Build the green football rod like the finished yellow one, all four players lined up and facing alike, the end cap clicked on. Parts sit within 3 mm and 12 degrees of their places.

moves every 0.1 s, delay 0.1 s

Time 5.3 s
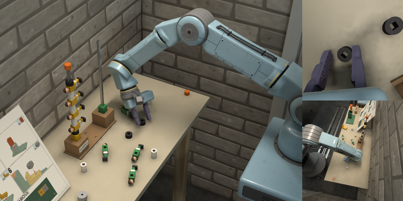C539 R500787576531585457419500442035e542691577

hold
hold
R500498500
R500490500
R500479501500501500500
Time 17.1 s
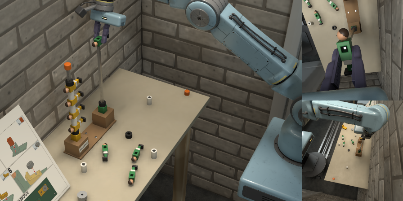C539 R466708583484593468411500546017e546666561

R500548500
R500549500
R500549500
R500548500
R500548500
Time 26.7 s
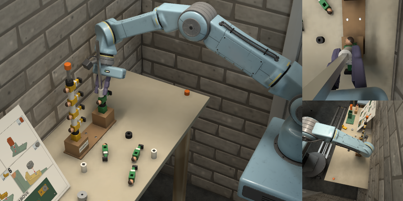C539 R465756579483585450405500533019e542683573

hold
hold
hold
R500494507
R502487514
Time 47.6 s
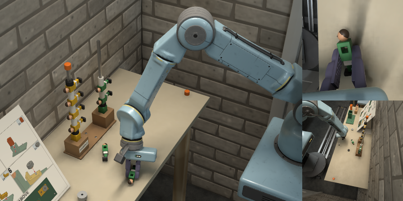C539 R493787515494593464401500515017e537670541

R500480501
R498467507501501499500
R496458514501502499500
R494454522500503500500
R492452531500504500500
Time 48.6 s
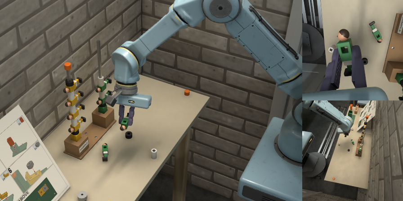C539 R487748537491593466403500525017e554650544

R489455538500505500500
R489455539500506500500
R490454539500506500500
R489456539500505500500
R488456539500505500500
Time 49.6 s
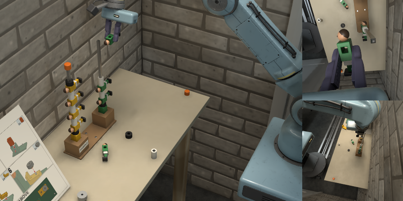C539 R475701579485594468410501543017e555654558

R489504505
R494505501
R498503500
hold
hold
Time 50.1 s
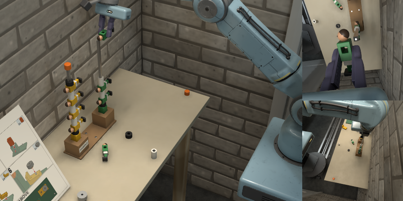C539 R471700582484593468411500545017e551660561

hold
hold
R494501501
R490501501
R490502501
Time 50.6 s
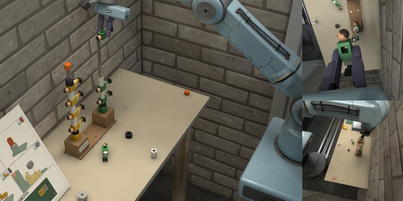C539 R469701582484593468411500545017e550662562

R493501500
R496505500
R498511500
R500520500
R500530500
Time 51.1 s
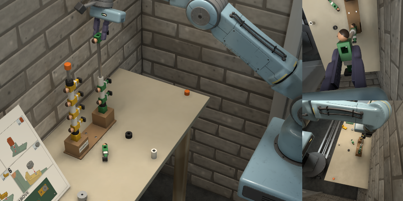C539 R466704582484593468411500545017e547667563

R500543500
R500551500
R500553500
R500548500
R500534500
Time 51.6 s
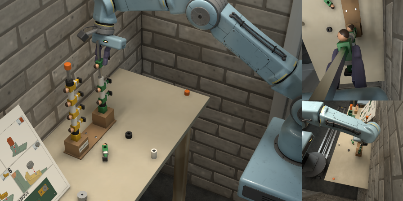C539 R466730582484593468411500545017e547667563

R500521500500500500510
R500510500
R499503501
hold
hold
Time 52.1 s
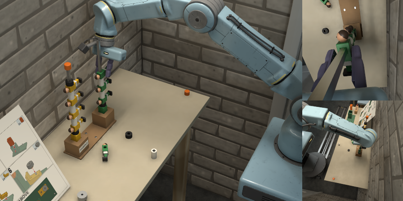C539 R466738582484593468411500545027e545670564

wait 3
R501493505
R503485510
R507480512500499500500
R511479509499497500500
R518486495498494500500
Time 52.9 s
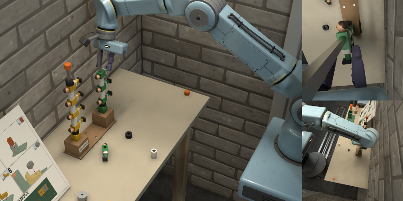C539 R468732586484593468410500544027e546669565

R525498480498490501506
R531511468497487501500
R534522463496485501500
R532530462496485501500
R530534462496485501500e508491500
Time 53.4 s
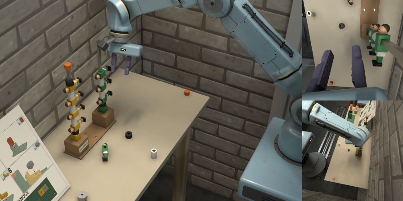C539 R482734574489591461403500526033e555656562

R528536463496485500500e503498502
R527538464496486500500
R525539464496486499500
R524539465496486499500
R524540466496486499500
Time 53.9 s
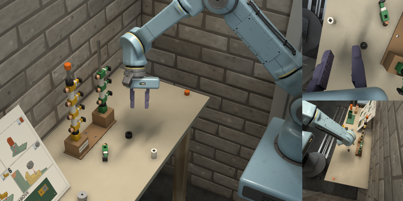C539 R497754554501588453400500499033e556656562

R523539468497487500500
R517532475497490500500
R512526482498493499500
R507519490499496499500
R503513495
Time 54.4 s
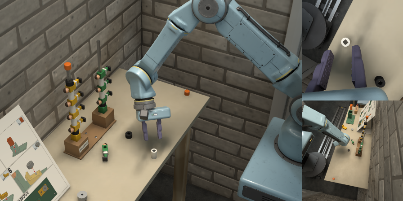C539 R507773539512585449403500478033e549664563

R501506499500499500500
hold
hold
R502510498500500500497
R503519495
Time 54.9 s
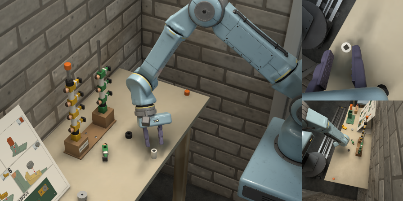C539 R508776538513585449403500475033e548666563

R503521496
R502518499
R501513500
R500507500500501500479
R501502501
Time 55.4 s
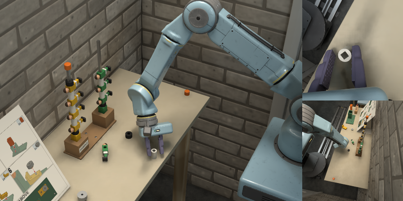C539 R510786536513585449403500475030e544672565

R501501501
hold
hold
R500491500
R499480501
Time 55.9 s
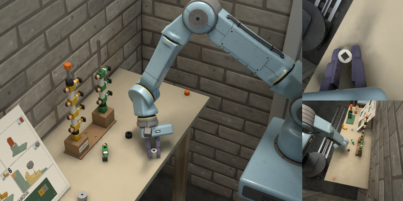C539 R510786536513585448403500476018e544673565

R497467505500503500500
R493459510500507500500
R487454517500512500500
R481451524500516500500
R478451528499519500500
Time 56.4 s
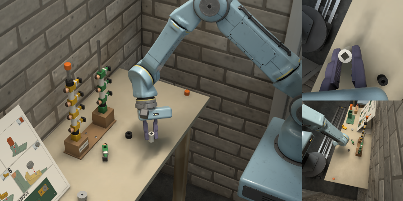C539 R507768541507585448401500487018e552660563

R477452530499520500500
R477454529500520500500
R477454530500521500500
R476453531500521500500
R476454532500521500500e511491500
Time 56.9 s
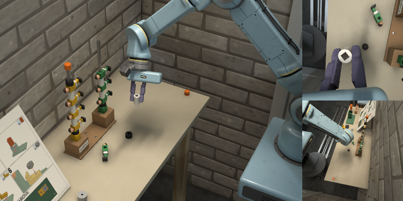C539 R494742557488585449403500524017e562650561

R476455530500521500500
R476454531500521501500
R476454531500521501500
R476456531500521500500
R476457530500521500500
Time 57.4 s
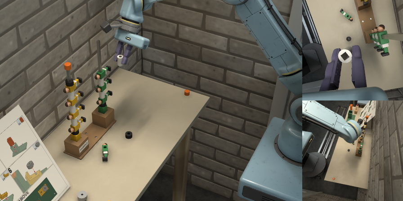C539 R481716574468585458420500560017e565646560

R477462526500519501500
R480472518500515501500
R484484509500510500500
R488496500500506500500
R492504495
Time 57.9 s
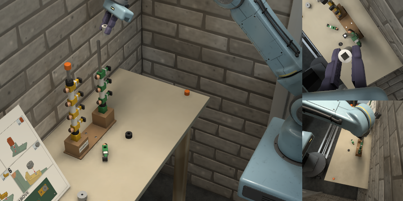C539 R470698586457585469442501582017e561649560

R496505496
hold
hold
hold
R497500495
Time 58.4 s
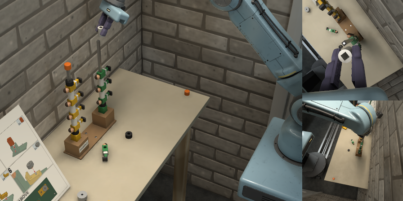C539 R468700584456585470444500583017e560650559

R494501491
R494501491501499500500
R496501495
R498504497
R499510499
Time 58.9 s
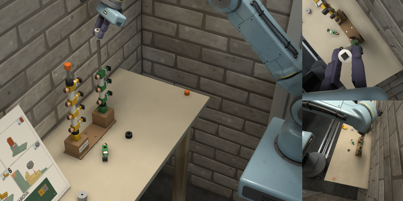C539 R466700581456585471444500583017e559650557

R500518500
R500527500
R500537500
R500544500
R500545500
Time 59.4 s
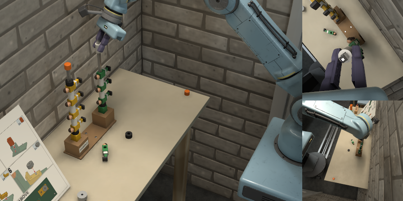C539 R466715581457585470443500582017e557652558

R500540500
R501529501
R501517501500500500511
R500508500
R499503500
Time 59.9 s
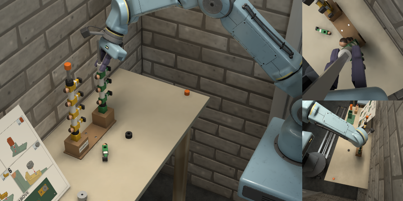C539 R466731581456585470443500582024e554657561

hold
hold
R505493505
R510486509500499500500
R516481510500495500500
R519482506500489499500
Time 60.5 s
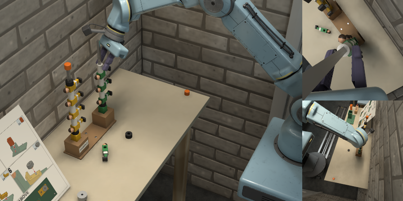C539 R468728583457585470443500582029e556655561

R521487497502478498500
R522494486503468497503
R521500478503461497500
R519504476504458498500
R518507475504456499500
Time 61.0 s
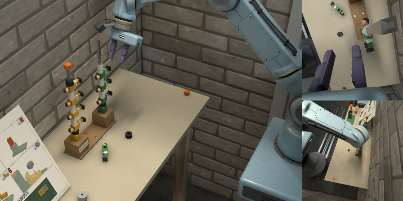C539 R479722579477587457412500548032e559654565

R516508475504456499500
R514510476504456500500
R512512478504456500500
R511513479504456501500
R509514480503457501500
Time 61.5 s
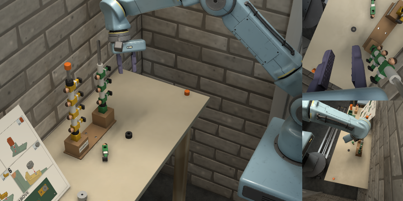C539 R487727566513591460406500467032e554657563

R507517482502456501500e489508492
R504519483502456501500
R502519485501457502500
R500520485501456502500
R498523488501456502500
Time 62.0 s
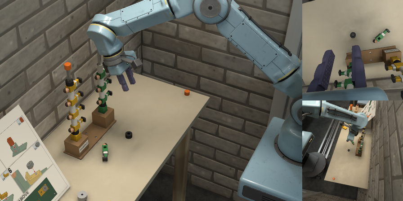C539 R491736557535593485460500408032e549661557

R496524488501456501500
R494524489500458501500
R492526489500457501500
R491527490500457501500
R490528490500457501500e492509494
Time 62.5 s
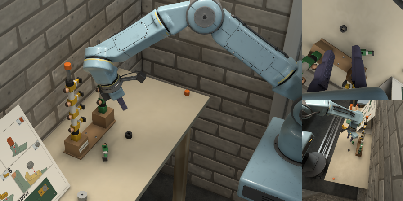C539 R488749551533593514541500409032e543665550

R488529492500457501500e492510497
R486529493501457501500e492511497
R484529492501458501500
R484529492500460500500
R486527494500466500500
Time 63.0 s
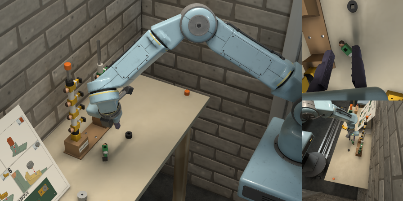C539 R481765546512593534595500468032e539671548

R489523496500474501500
R493518498500484501500
R497513499500493501500
R499507500
R500502500500500500500
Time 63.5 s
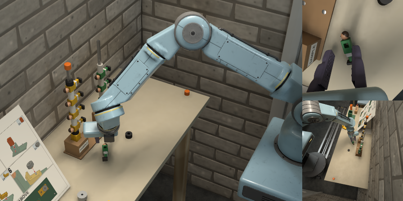C539 R476777544496593536599500510032e535676547

hold
hold
R499509497
R498518494
R498521495500499500500
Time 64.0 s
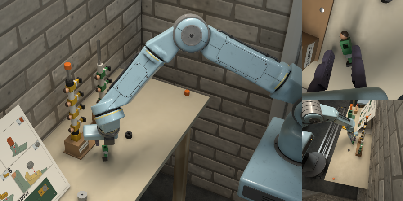C539 R475780543497593536599500510032e535678547

R499518498
R499513500
R499508500500500500478
hold
R499500500
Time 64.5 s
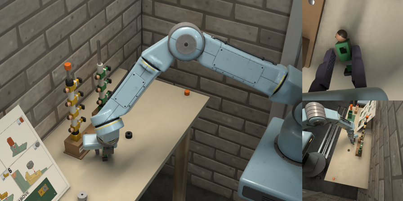C539 R475787542496593536599500511025e532684546

hold
hold
hold
R500491500
R501480500500502500500e506488504
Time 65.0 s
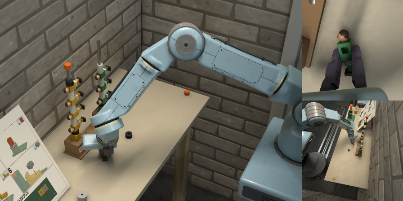C539 R474787542496593536599500511017e532684546

R504470501500508500500
R508464504500515500500
R513460505499525500500
R517460508499535500500
R517463510500540499500
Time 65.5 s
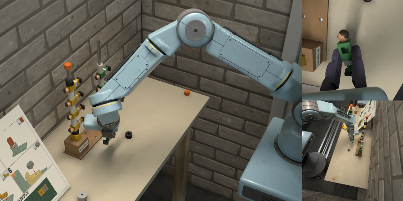C539 R479769544506594535598501481017e537673547

R515464509500540499500
R512465510499541499500
R511466512499542499500e509491509
R508468512499541500500e508492510
R506468511500541500500e508492509
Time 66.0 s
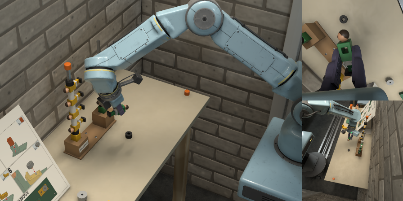C539 R486749549528594520557500418017e543665549

R505467512500542499500
R504469512499542499500
R502469513499541500500
R500469513500541500500
R498470514500542500500
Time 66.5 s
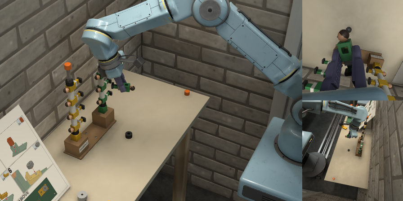C539 R488732556534594494481500402017e548660553

R497471515499541500500
R496471516499541500500
R494472517499541499500
R492473518499541499500
R490474519500541500500
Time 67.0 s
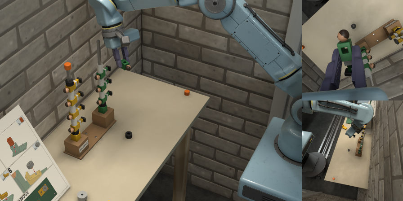C539 R486716564519594471417500444017e553656558

R488474520500542500500
R487475521499542500500
R485477523499541500500
R483478523499539501500
R482485519499531501500
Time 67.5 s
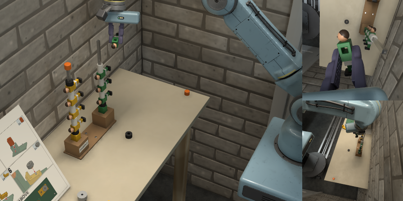C539 R479702576493593465402500519017e556654560

R484493515500522500500
R486501509500512500500
R489505503500505500500
R494504501
hold
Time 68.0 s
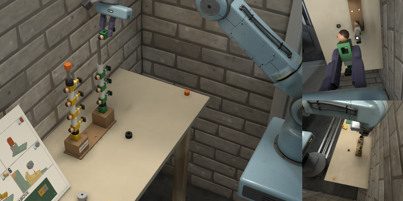C539 R471700582483593468412500547017e552659562

hold
hold
R494501500
R490501501
R489502501
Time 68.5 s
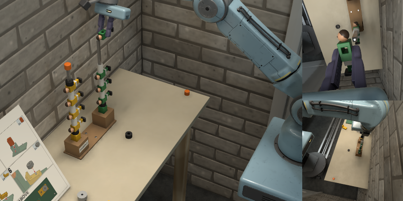C539 R469700582483593468411500547017e551661562

R493502500
R496505500
R498510501
R500520501
R500530500
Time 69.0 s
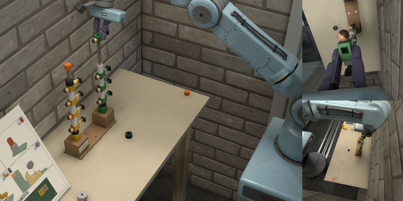C539 R466704582483593468411500546017e547666563

R500538500
R500542500
R500534500e501503505
R500521500500500500510
R500509500
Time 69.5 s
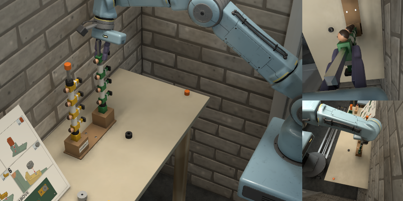C539 R466723582483593468411500546017e548666564

R499503500
hold
hold
hold
R502492506
R504484511
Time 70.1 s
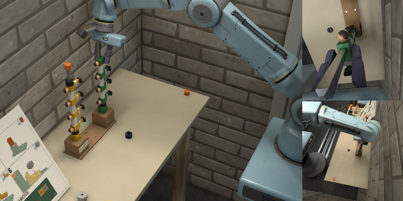C539 R466725582483593468411500546027e548667564

R507480514
R511483510499499501500
R517494498498499501500
R524509485497498501511
R525527476496498502500
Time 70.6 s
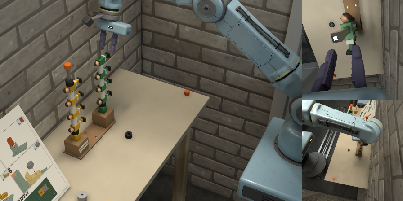C539 R472717586483593467411500546027e552662566

R525541474495498502500
R521550477495497502500
R516554480496496502500
R511557482496496502500
R508557484496496501500
